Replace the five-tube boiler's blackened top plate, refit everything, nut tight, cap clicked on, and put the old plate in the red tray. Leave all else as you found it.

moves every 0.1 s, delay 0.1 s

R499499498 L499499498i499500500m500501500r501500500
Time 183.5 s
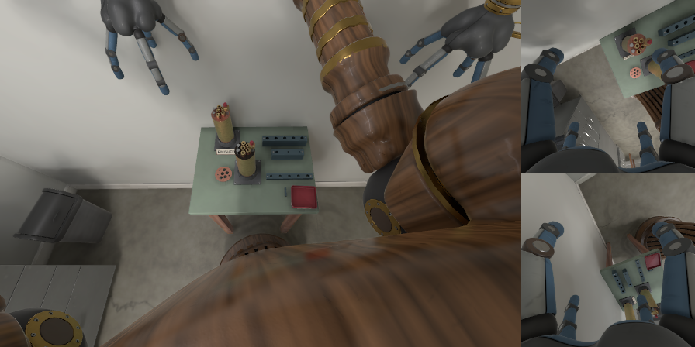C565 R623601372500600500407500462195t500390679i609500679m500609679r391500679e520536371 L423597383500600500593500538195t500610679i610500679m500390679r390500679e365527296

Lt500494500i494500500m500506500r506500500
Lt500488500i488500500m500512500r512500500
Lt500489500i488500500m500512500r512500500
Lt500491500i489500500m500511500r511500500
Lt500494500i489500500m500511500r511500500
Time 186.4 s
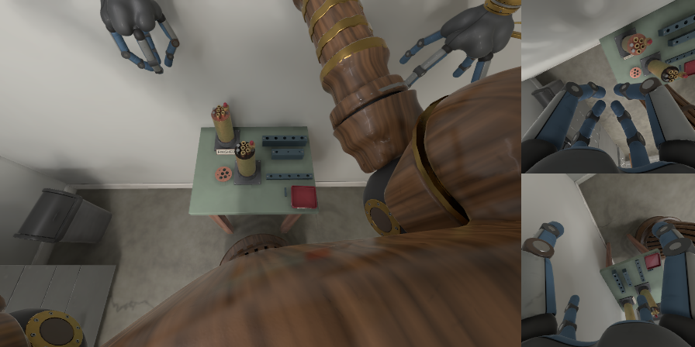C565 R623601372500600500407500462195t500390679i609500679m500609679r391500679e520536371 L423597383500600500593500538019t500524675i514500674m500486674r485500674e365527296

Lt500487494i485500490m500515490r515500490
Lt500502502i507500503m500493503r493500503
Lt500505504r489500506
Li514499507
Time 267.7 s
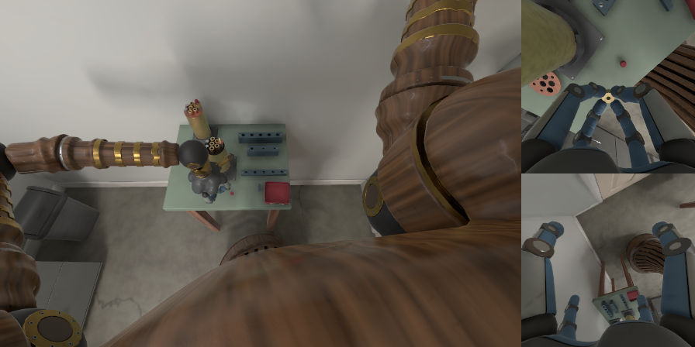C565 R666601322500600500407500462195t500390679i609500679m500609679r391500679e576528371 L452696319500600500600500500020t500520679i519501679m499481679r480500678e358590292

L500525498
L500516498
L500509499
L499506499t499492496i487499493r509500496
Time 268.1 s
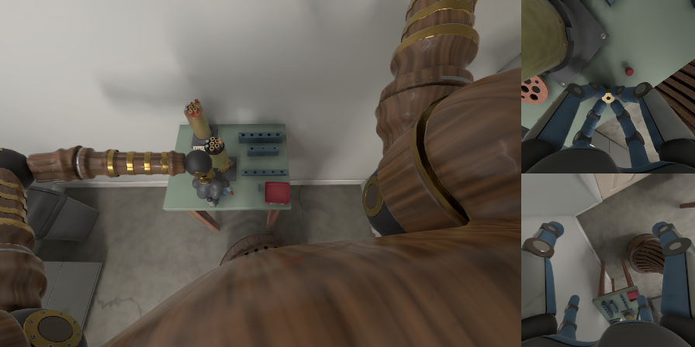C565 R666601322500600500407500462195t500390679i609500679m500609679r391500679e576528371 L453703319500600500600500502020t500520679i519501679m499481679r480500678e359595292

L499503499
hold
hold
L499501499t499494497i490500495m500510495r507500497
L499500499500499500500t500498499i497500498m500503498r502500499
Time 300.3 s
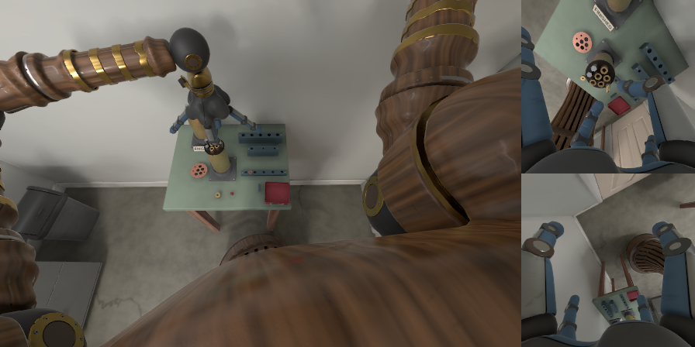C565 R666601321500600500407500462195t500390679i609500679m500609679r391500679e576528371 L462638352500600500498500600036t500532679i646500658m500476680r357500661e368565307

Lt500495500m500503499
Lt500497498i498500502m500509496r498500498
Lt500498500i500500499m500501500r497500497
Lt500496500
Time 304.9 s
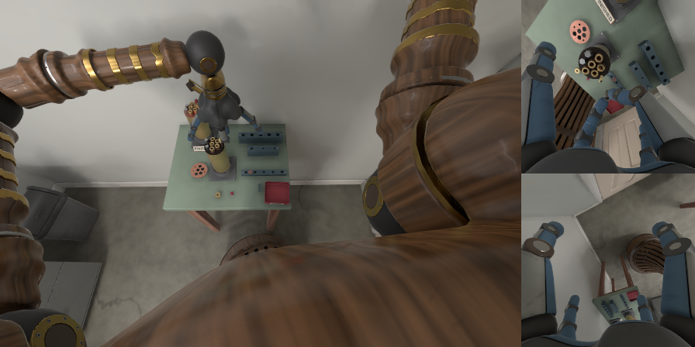C565 R666601321500600500407500462195t500390679i609500679m500609679r391500679e576528371 L474642351500600500483500599007t500513679i621500675m500487678r382500677e379568315

L538536492501490500500t500487492m500519488r501500500
L537537492501491499500t500486491m500521486r501500500
L533540493501492499500
L526545494500493500500
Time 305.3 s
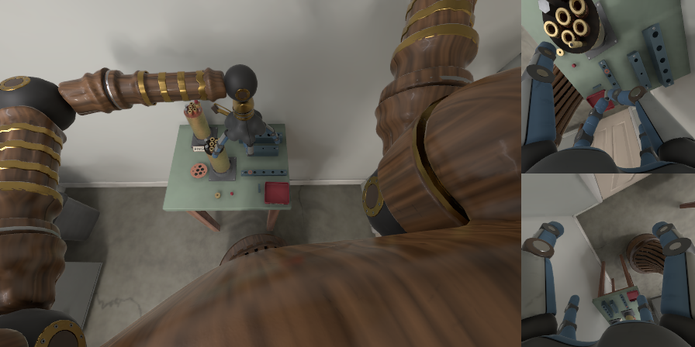C565 R666601321500600500407500462195t500390679i609500679m500609679r391500679e575528371 L492662348500600500468500595006t500513678i621500675m500487678r384500677e392579321

L517548496500495500500m501521487
L508551497501498499500
L502550498
L499547498501500499500
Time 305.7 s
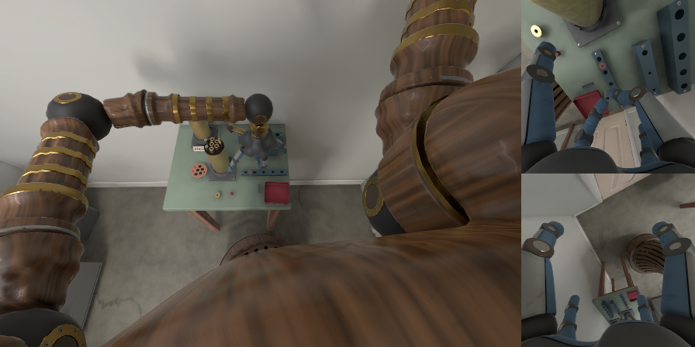C565 R666601321500600500407500462195t500390679i609500679m500609679r391500679e575528371 L498684347499600499464500593006t500513678i621500675m500487678r385500677e399592321

L498538499
L499526499
L500516499
L499510499t500488493m500518489
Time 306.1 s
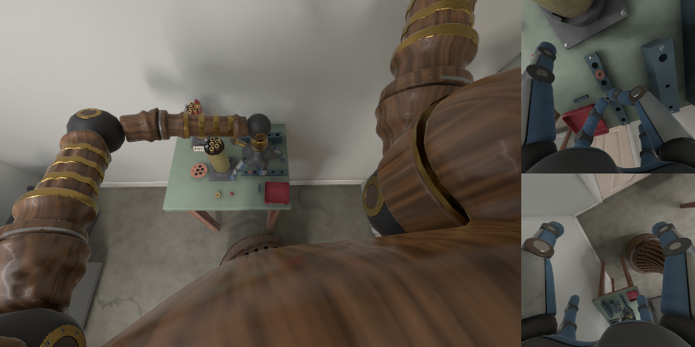C565 R666601321500600500407500462195t500390679i609500679m500609679r391500679e575528371 L498697347500600500463500593006t500513678i621500675m500487678r385500677e401598320

L499505498t500493496m500511494r501500501
Lt500494497m500509495
L499501498t500492496m500511494
Lt500490495m500513493r500500499
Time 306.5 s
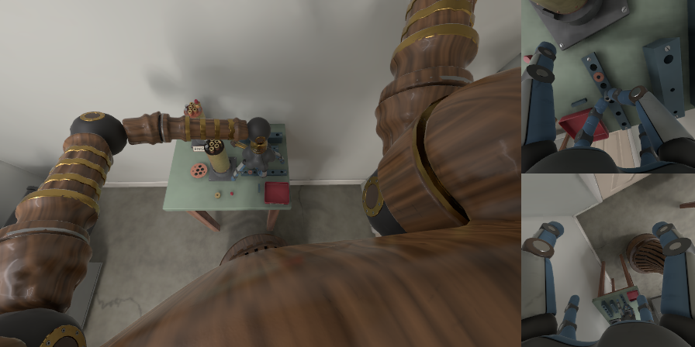C565 R666601321500600500407500462195t500390679i609500679m500609679r391500679e575528371 L497698347500600500463500593006t500513678i621500675m500487678r385500677e401599320

Lt500489494m500516491r499500499
Lt500494497m500508496r499500500
Lt500501500m500501500r500500501
L500500499m500499500r501500501
Lt500502500m500498500
Lt500502500m500498500
L499500498t500503500m500497500
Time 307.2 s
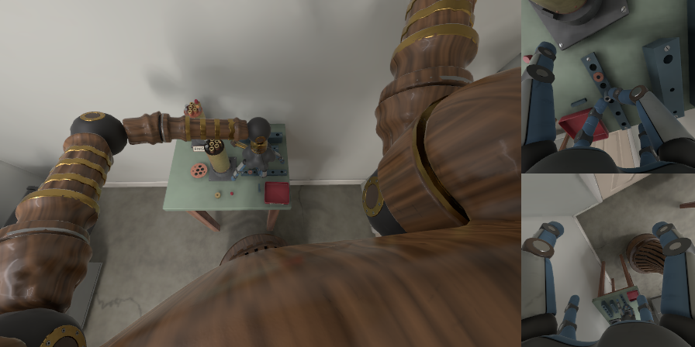C565 R666601321500600500407500462195t500390679i609500679m500609679r391500679e575528371 L498698347500600500463500593011t500515679i621500675m500485679r385500678e401599320

Lt500509500i510500494m500491500r487500493
Lt500507500i517500489m500492500r483500491
Li518500488r481500489
Li515500488r484500489
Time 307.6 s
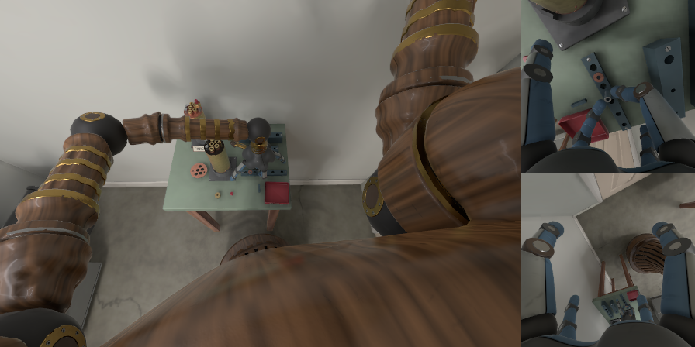C565 R666601321500600500407500462195t500390679i609500679m500609679r391500679e575528371 L497699347500600500464500593026t500523679i635500667m500477679r370500670e401599320

Li509500492r486500489
Lr489500491
Li505500496r493500494
Li505500496r496500497
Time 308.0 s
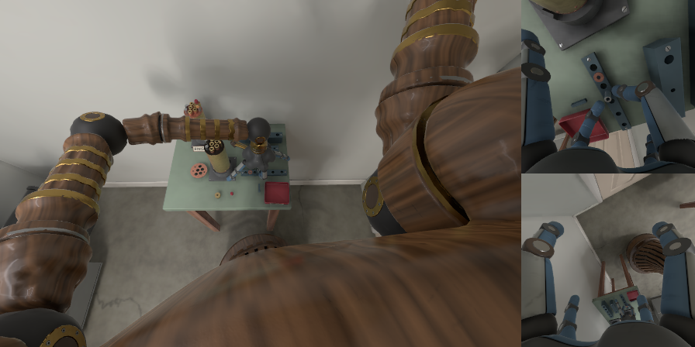C565 R666601321500600500407500462195t500390679i609500679m500609679r391500679e575528371 L497699347500600500464500593027t500523679i639500664m500476679r357500660e401599320

hold
Li504500496
Li503500497
hold
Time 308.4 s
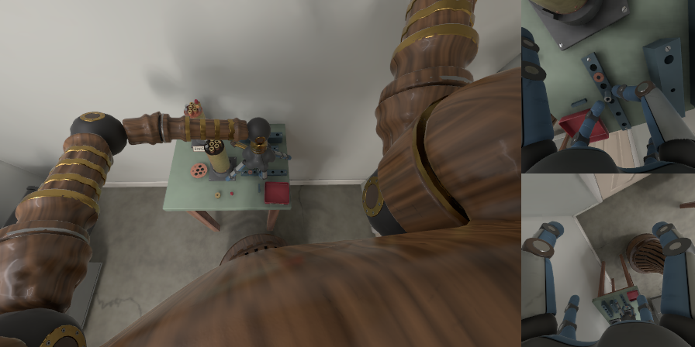C565 R666601321500600500407500462195t500390679i609500679m500609679r391500679e575528371 L497699347500600500464500593027t500523679i643500661m500476679r354500658e401599320

Li505500496
hold
Li503500497
L500496499t500498500m500502500
L500491499t500497499i498500502m500505498r501500501
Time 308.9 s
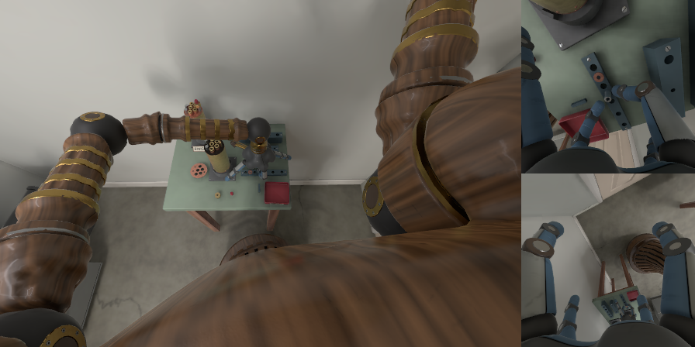C565 R666601321500600500407500462195t500390679i609500679m500609679r391500679e575528371 L497698347500600500464500593027t500523679i646500657m500476679r354500658e401599320

L499482498500501500500t500498500i500499500m500502500r500500499
L499471498500503500500t500499499i499500500m500502499r501500500
L499461499500506500500t500495497i497500502m500508496r503500503
L500453499500509500500t500501500i501500499m501500500r499500499
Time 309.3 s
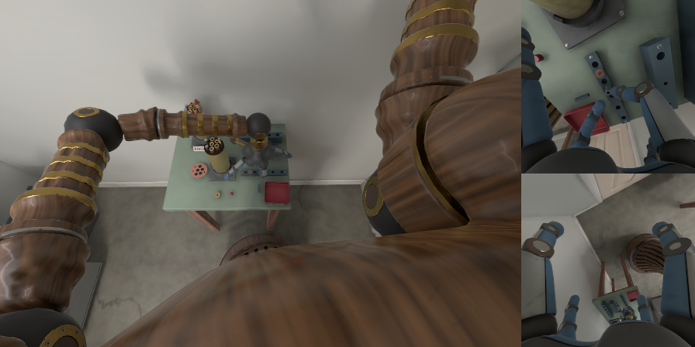C565 R666601321500600500407500462195t500390679i609500679m500609679r391500679e575528371 L498686347500600500468500595019t500520677i644500659m500481677r355500658e399592321

L499448499500510500500t500497499i499500501m500505498r502500502
L499447499500511500500t500494498i495500504m500508496r505500504
L500448499500511500500t500490495i492500506m500513493r506500505
L500448499499511500500i492500506m500511494r506500505e499474504
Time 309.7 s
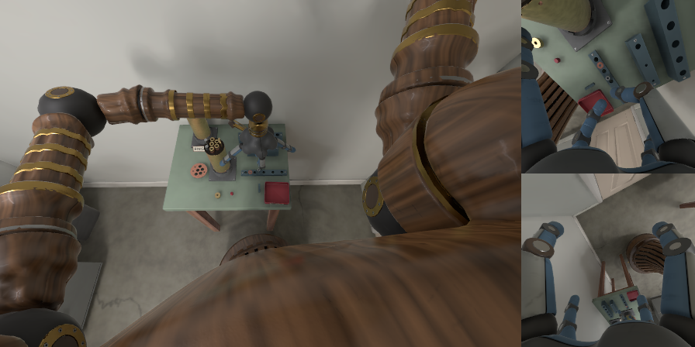C565 R666601321500600500407500462195t500390679i609500679m500609679r391500679e575528371 L498664347501600501484499599004t500513675i640500662m500489673r363500665e396579323

L497448499499512501500t500506504i505500496m500492505r491500492
L492449500499513501500t500504503i504500498m500495504r492500493
L481454502500513500500t500507504i508500494m500490506r490500491
L467464504500514500500t500503502m500494504
